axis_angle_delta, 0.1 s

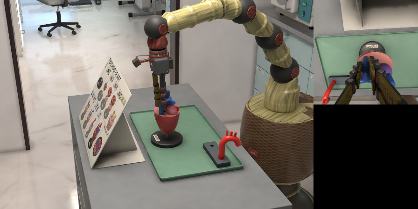R 749 2 179, -5 5 -100, -41 -91 -3, 17. Base. Camera 1688 1173 870, -56 -71 -42, -79 62 -1

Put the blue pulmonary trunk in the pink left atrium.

position: 0.0 0.0 -0.1; rotation: 0.18 0.98 -0.09 0.1; gripper: 3.3
base: 0.0 0.0 0.0
